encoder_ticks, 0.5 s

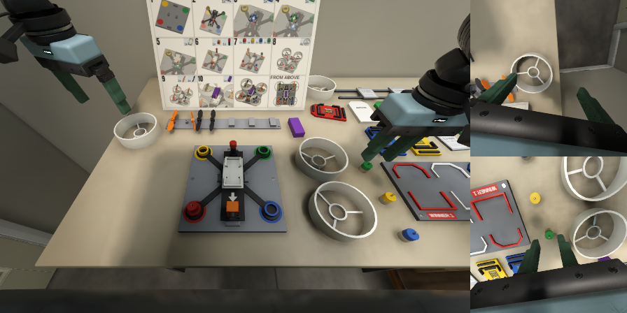R joints 135 62 -82 120 -77 101 -120, 440 -286 55, 0 1 -100, 0 100 1, 32. L joints 148 48 -98 92 106 -99 24, 550 291 101, 0 0 -100, 34 94 0, 110. Torso joints 274. Base. Head 0 52. Camera 229 0 317, 62 0 -79, 0 -100 0
3586,2755,1110,3418,1169,3199,679,32,3738,2596,935,3092,3253,923,2323,110,274,0,0,2048,2049,2639

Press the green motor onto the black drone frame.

3572,2764,1072,3438,1138,3157,677,32,3739,2596,935,3092,3254,921,2323,110,273,0,0,2048,2049,2639
